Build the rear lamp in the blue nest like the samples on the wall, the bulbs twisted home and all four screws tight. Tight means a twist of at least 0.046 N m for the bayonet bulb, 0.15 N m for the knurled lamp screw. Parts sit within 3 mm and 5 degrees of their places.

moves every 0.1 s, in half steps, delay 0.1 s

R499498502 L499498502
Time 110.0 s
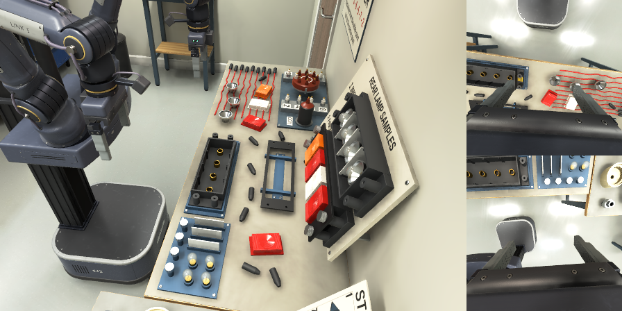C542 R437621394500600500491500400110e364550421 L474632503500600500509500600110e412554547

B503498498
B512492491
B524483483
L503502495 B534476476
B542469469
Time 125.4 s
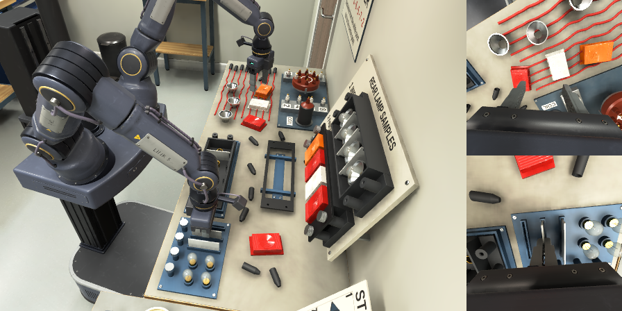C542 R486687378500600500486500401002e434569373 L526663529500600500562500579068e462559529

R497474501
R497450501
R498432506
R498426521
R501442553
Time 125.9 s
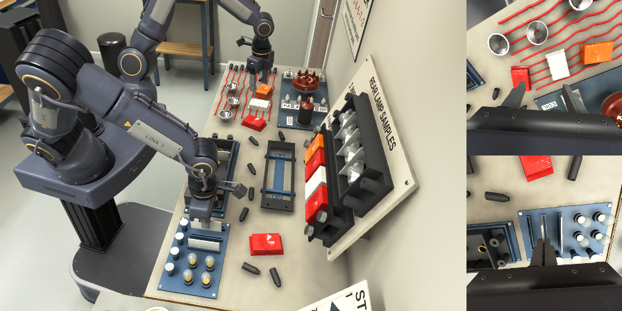C542 R486675379500600500485500401001e429565374 L526663529500600500562500579068e462559529

R503468586e502488526
R503488603
R502496605
R501498607
R501500604
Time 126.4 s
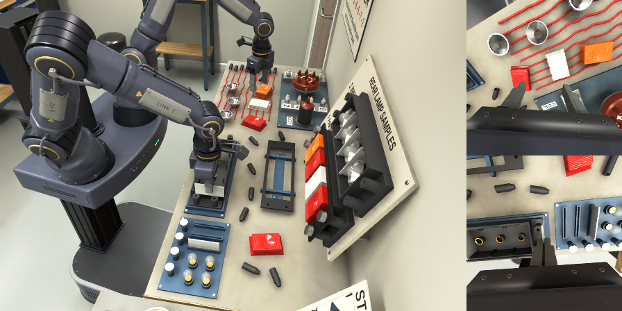C542 R487669407500600499485500401001e430561385 L526663529500600500562500579068e462559529

R503500608
R503500603
R503502603
R502506595
R500520569
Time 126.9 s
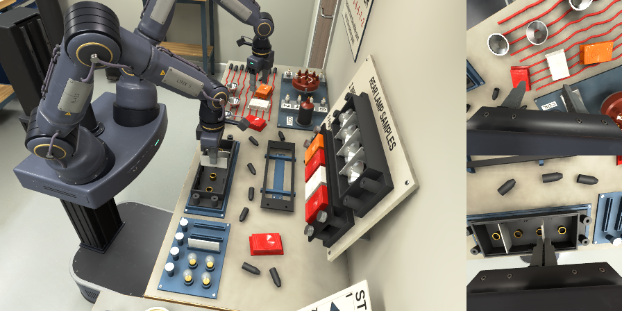C542 R489670433500600499485499401001e437562396 L526663529500600500562500579068e462559529

R501532539
R499524516
hold
hold
hold
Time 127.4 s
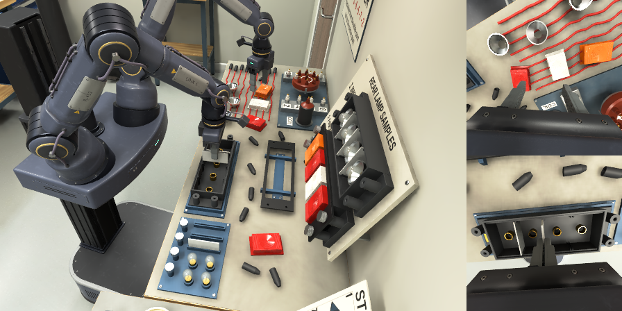C542 R489675441500600500485500401001e443564404 L526663529500600500562500579068e462559529

hold
R495500497
R493502496
R496506495
R499508497
R498510499
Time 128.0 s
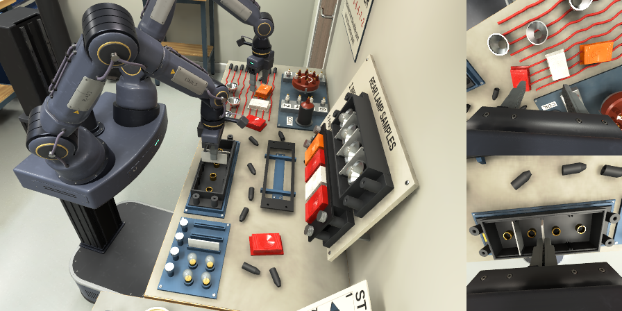C542 R488675440500600500486500401001e443564403 L526663530500600500562500579068e462559529

R498510499
R498510499
R498498499
hold
hold
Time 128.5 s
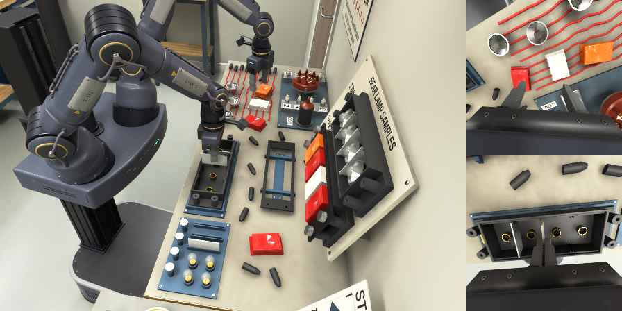C542 R488677440501600500485500401001e443565404 L526663530500600500562500579068e462559529

hold
hold
hold
R500490500
R499484502
R499486502
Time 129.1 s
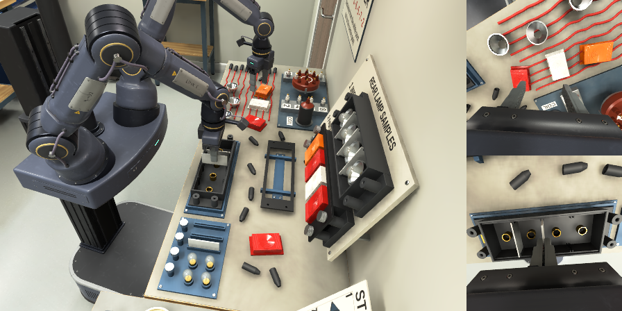C542 R489676440500600500486500401001e443565404 L526663530500600500562500579068e462559529

hold
hold
hold
R497500498
R495502497501500503500
R495504497
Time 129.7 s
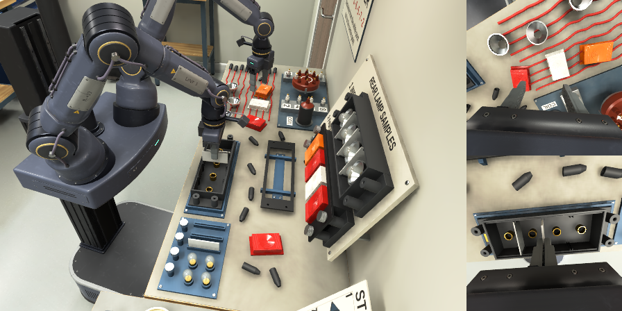C542 R489675441500600500486500401001e443564403 L526663530500600500562500579068e462559529

R497508498
R498510499
R498510499
R498510499
R496510499
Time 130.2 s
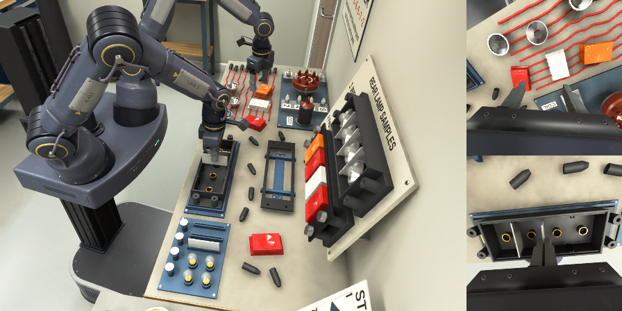C542 R489678441499600500486500401001e444566404 L526663530500600500562500579068e462559529

R496510499
R498510499
R498510499
R498508499
R498510499
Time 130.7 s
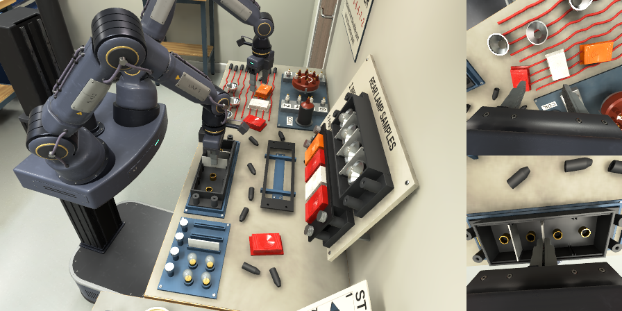C542 R488681441499600500486500401001e446567404 L526663530500600500562500579068e462559529

R498510499
R497510498
R497510498
R498510499
R498510499
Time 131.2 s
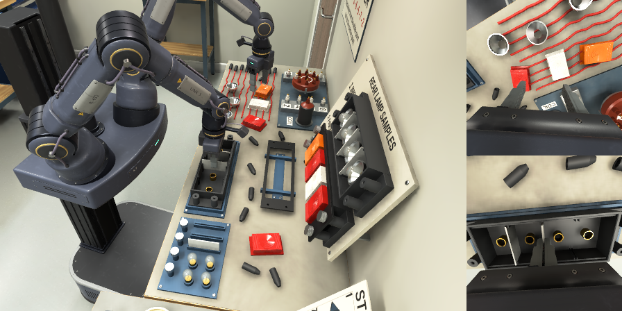C542 R488684441499600500486500401001e447568405 L526663530500600500562500579068e462559529

R498508499
R497508501
hold
hold
R497500498502500501511
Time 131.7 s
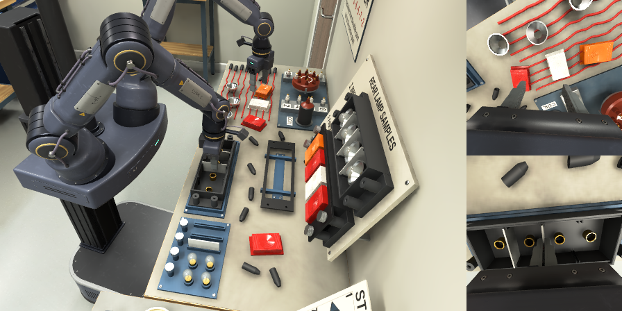C542 R488686441499600500486500401001e449569406 L526663530500600500562500579068e462559529

hold
hold
R498500499
hold
R498482499
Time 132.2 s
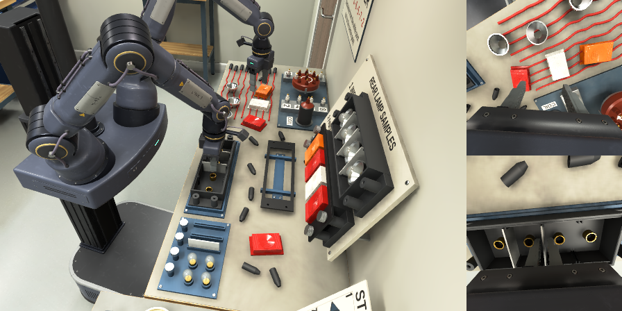C542 R488686441498600501486500401012e449569405 L526663530500600500562500579068e462559529

R498456499500500500504
R498442482
R495442453
R493456423
R493478402
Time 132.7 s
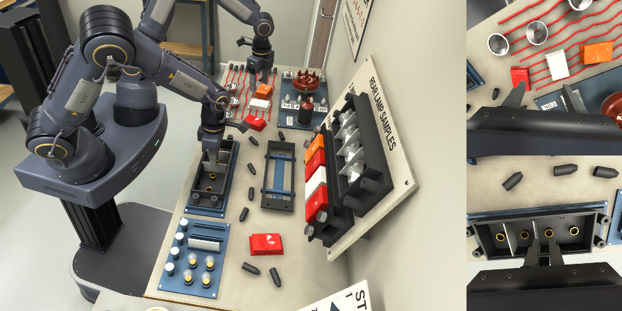C542 R488673431498600501486500401016e440563397 L526663530500600500562500579068e462559529

R492494394498500499500
R492498389
R493500392
R492500389
R493500392
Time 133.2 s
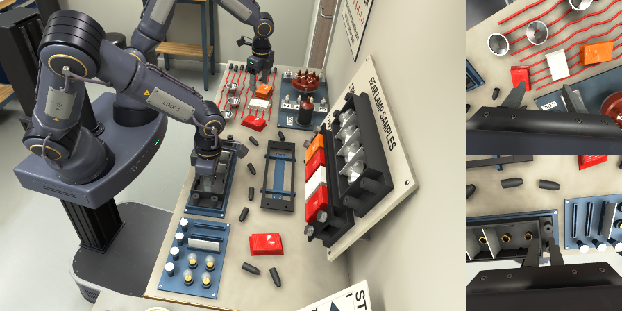C542 R486673404499600500486500401016e433562385 L526663529500600500562500579068e462559529

R493498392501500498500
R493500395
R493500395498500499500
R494508412
R494522441
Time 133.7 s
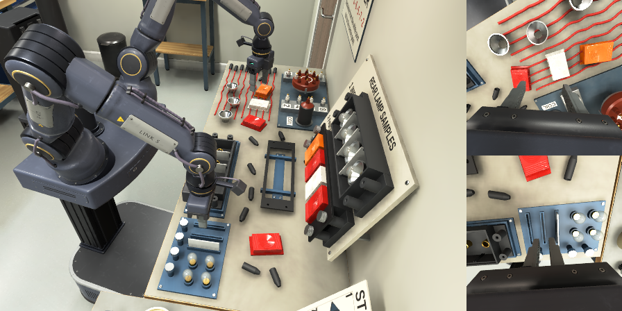C542 R485673375500600501486500401016e426563374 L526663529500600500562500579068e462559529

R497522469
hold
hold
R497498501
hold
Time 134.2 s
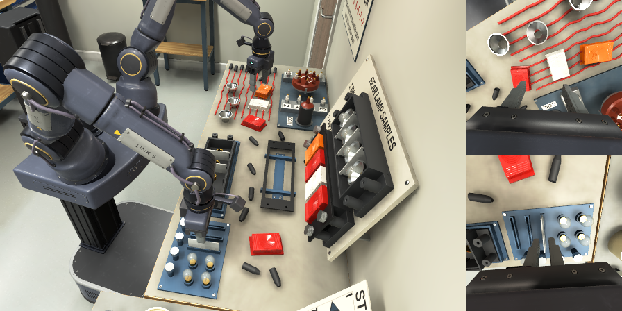C542 R485676369500600500486500401016e426565371 L526663529500600500562500579068e462559529

R497504501
R499522502e511512491
R499538502
R499546502
R499540502
R497522501
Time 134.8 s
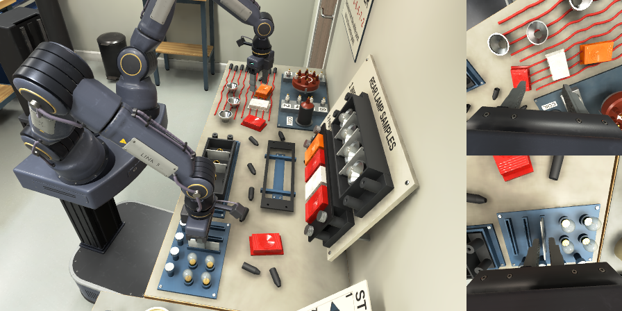C542 R485685369499600500486500401016e431570369 L526663529500600500562500579068e462559529

R498506499
hold
R498498499501500498484
hold
hold
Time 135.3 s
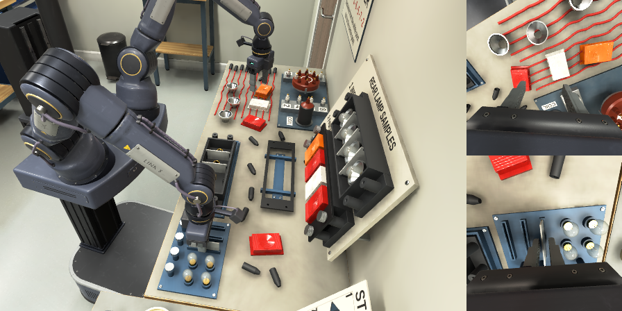C542 R485687369500600501486501401016e431570368 L526663529500600500562500579068e462559529

hold
hold
hold
R497494501
R497474501
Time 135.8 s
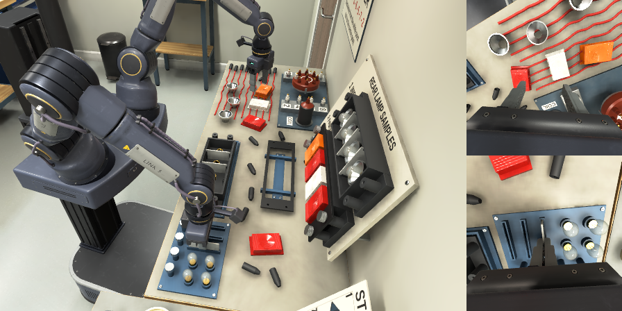C542 R485687369500600501486501401002e431570368 L526663529500600500562500579068e462559529

R499452502
R498432506
R499428516
R501444546
R500466577
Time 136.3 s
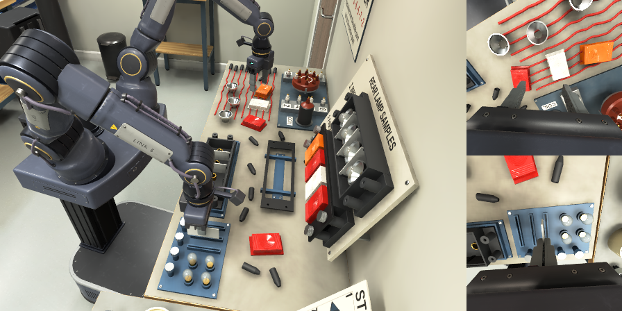C542 R485672372501600501486501401001e424564371 L526663529500600500562500579068e462559529

R500484594
R502494595
R502500598500500500500
R500500598
R501498599
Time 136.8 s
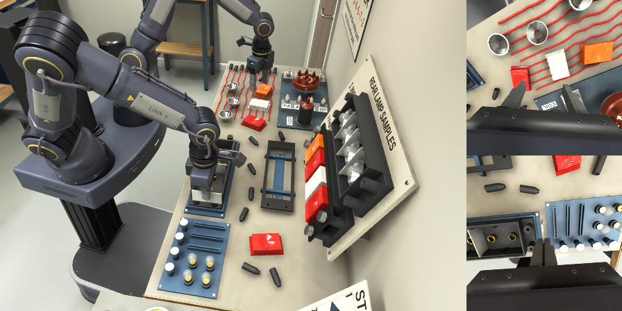C542 R486669398500600500486500401001e426560380 L526663529500600500562500579068e462559529

R501500597
R499504595
R500510587
R500522558
R499530533
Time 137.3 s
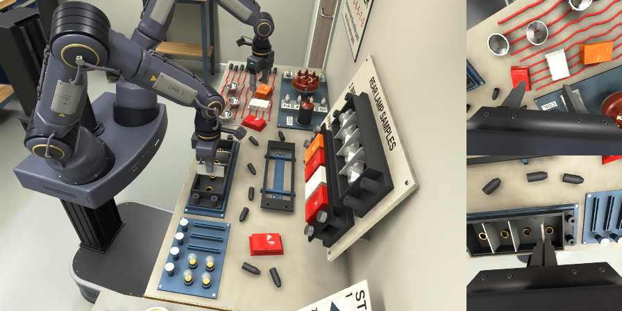C542 R486672424500600500486500401001e436561394 L526663530500600500562500579068e462559529

R498520511
hold
hold
hold
hold
R497502498
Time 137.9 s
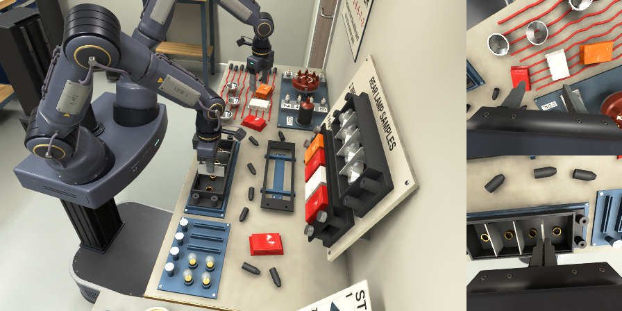C542 R486674426500600500486500401001e438562395 L526663529500600500562500579068e462559529

R495504497
R495508497
R497510498
R498510499e509508497
R498510499e509508497
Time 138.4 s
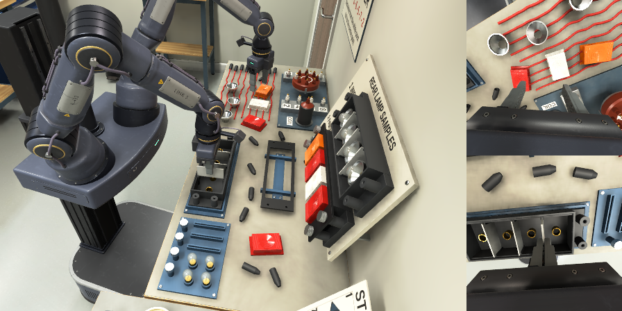C542 R486676426500600500486500401001e438563395 L526663529500600500562500579068e462559529

R498510499e510508499
R497510498
R497510498
R498510499
R498510499
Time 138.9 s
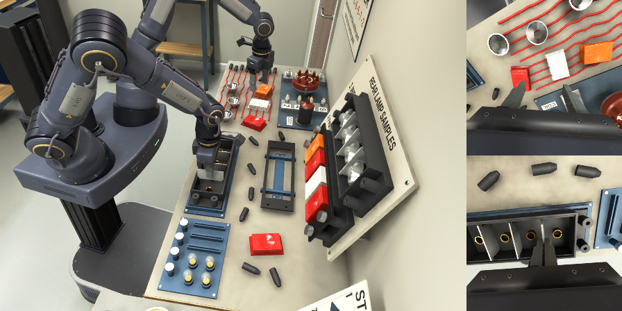C542 R486679426500600500486500401001e440564395 L526663529500600500562500579068e462559529

R498510499
R497510501
R497510501
R498510499
R498510499
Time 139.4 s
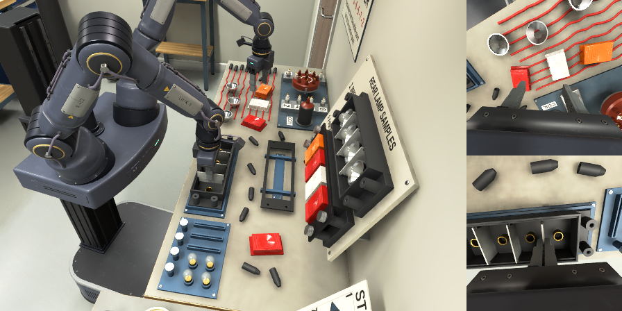C542 R486682426500600500486500401001e442565395 L526663529500600500562500579068e462559529

R498510499
R498508499
R498508499
R498506499
hold
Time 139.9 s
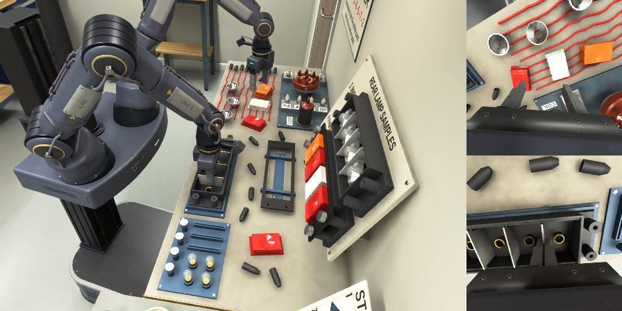C542 R486685426500600500486500401001e444567396 L526663529500600500562500579068e462559529

hold
R497500501500500500511
hold
hold
R497500498
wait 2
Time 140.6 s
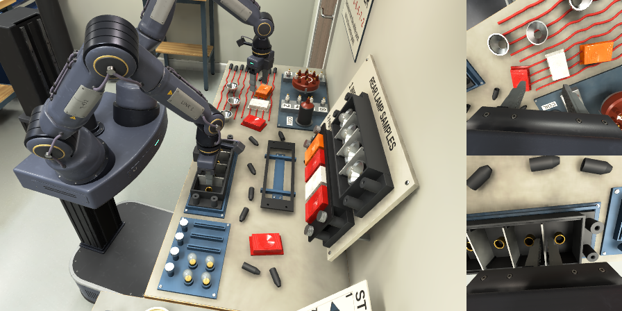C542 R486686426500600500486500401012e444567396 L526663529500600500562500579068e462559529

R498492499 L503498495
R498470499 L520498477498502499500
R498448496 L539498459499504497500
R495432489 L556498441499504497500
R491428477500498500525 L568498430498506496500
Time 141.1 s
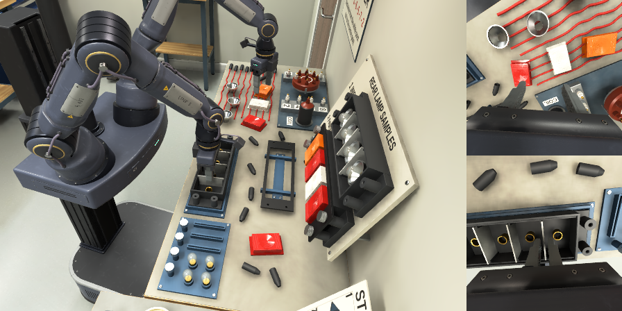C542 R486680425500600500486500401012e441564395 L531663525501600499563500578068e465561527

R483432457500496500500 L573498426498506496500
R476444438499496502500 L572498428498506496500
R472454423499494502500 L574498425496506495500
R468468414500492500500 L573500426496506495500
R467478409500494500500 L573502426498506496500
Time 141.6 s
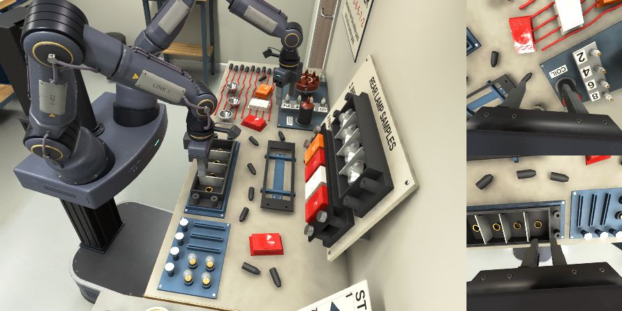C542 R481663412500600500489500401029e424557386 L552663505504600497567500574068e480570518

R465486405500496500500 L575510427498506496500
R465492405500494500500 L573522431496506495500
R467496406 L565530435496508495500
R465498405499494502500 L552540448496508495500
R465500405497494501500 L537548462496506495500
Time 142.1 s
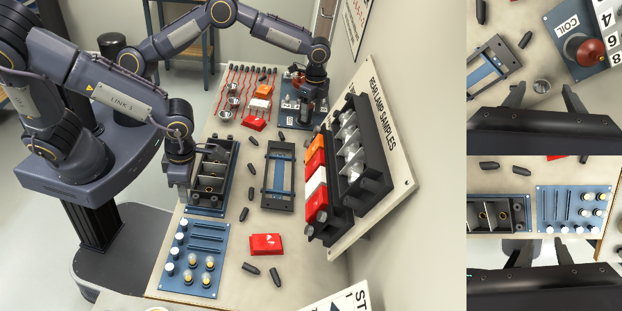C542 R473659386500600501495501400037e409554378 L572668486506600494571500570068e494588506

R465500405498494499500 L523552479496506495500
R467498406500494500500 L510542492
R467500409500494500500 L503522499498502499500
R472504419500494500500
R478516440497496501500 L497498501
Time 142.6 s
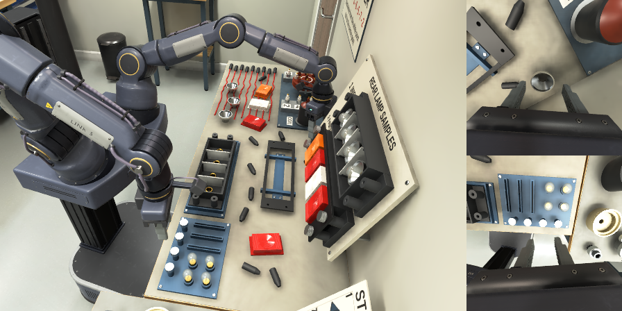C542 R463660358500600501501501400037e401555374 L578679480508599491575500567068e499599502

R486522464497496501500
R493514486
hold
hold
hold
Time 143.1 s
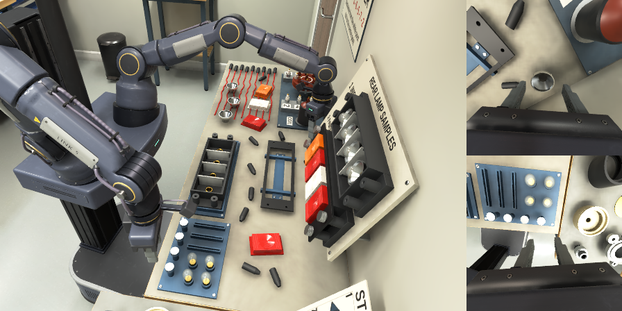C542 R460663351500600500504500400037e402556372 L578679480508599491575500567068e499599502

hold
hold
R498498503 L498500503
hold
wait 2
L499514494
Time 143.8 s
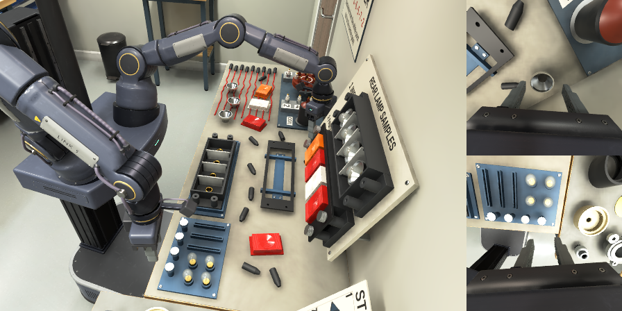C542 R460663351500600500503500400037e402556372 L578679480508599491575500567068e499599503

L499532490
R500500500 L501540491
L501534496
L499520497
hold
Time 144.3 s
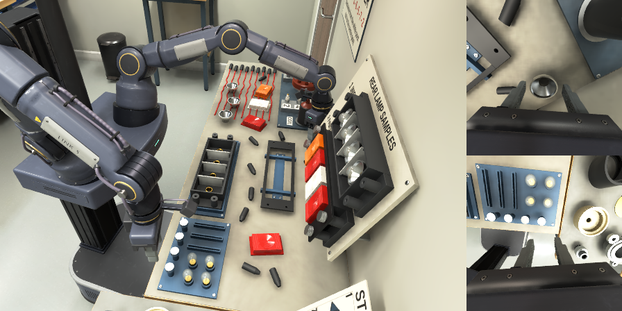C542 R461663351500600500503500400037e402556372 L578687478508599491575500567068e501604501

hold
L497500501501500498460
L497500501500500500460
L497498501500500500460
hold
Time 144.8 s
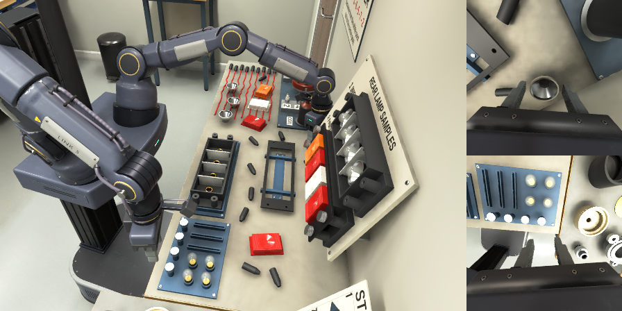C542 R461663351500600500503500400037e402556372 L578688478508599491575500567061e501604501

L499498502500500500460
L499498502500500500490
L497494501500500500490
L497472501500500500490
L496446502
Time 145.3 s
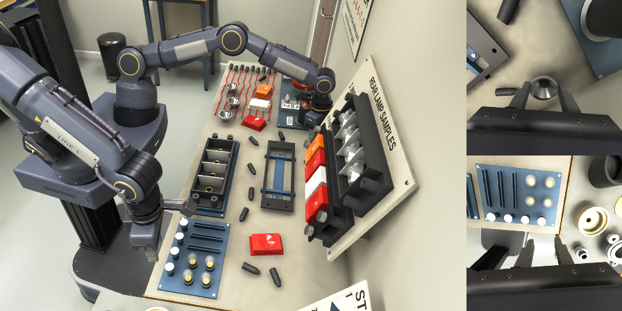C542 R461663351500600500503500400037e402556372 L578686478508599491575500567051e501603501

L491428499
L477424494
L448440487
L420464476500502500500
L405480463500510500500
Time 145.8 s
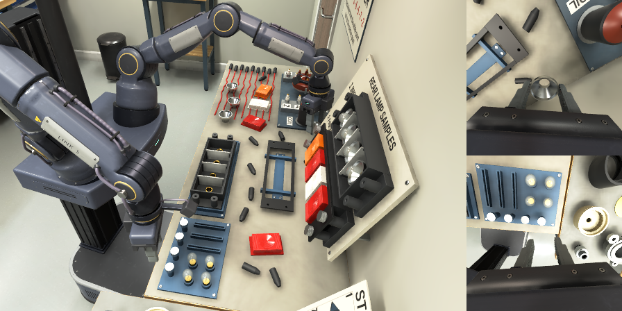C542 R461663351500600500503500400037e402556372 L571671476509599491575500567051e495590502

L403492455502518501500
R499498502 L407500448501522503500
L409500442499524502500
L410500437500526500500
L410498437500528500500
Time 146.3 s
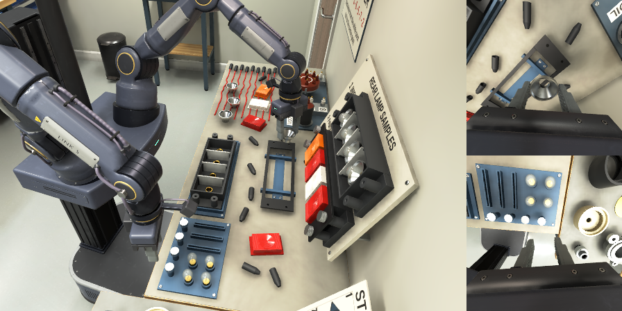C542 R461663351500600500503500400037e402556372 L545669461507599490586499552051e483573502

L410498437499530502500
L411500438499528502500
L411500438500528500500
L413498440500528500500
L411498438500530500500
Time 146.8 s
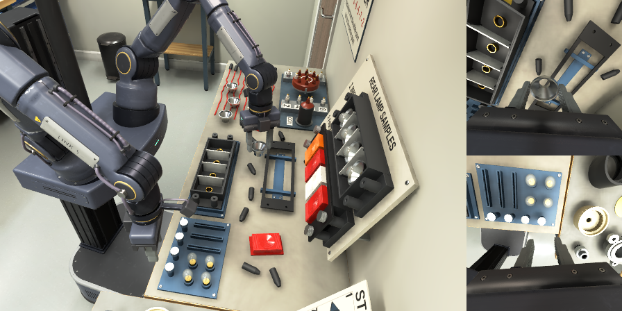C542 R461663351500600500503500400037e402556372 L521669444504599489596499526051e475566497

L410500437500530500500
L413500440500528500500
L415500441499528502500
L415500441499528502500
L415504443500526500500
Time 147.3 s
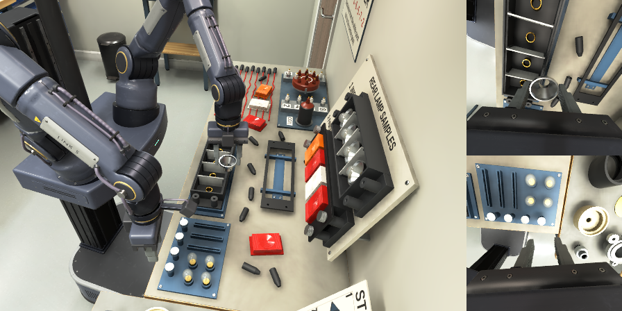C542 R460663351500600500503500400037e402556372 L497669427500599488600500499051e469563490

L440516460500518500500
L465524477500512500500
L484518492
hold
L498500503
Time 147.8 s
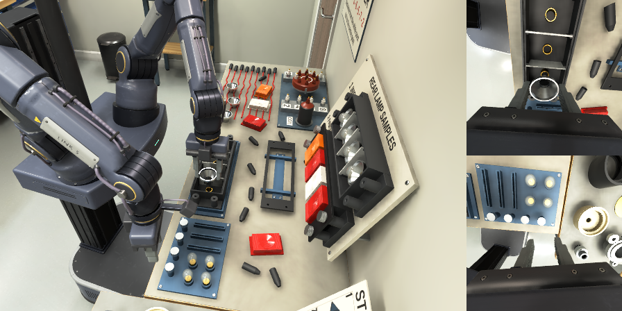C542 R461663351500600500503500400037e402556372 L485674418499599488599499486051e467564482

hold
hold
L500502500499500502500
L501506498
L502510501
L501510503
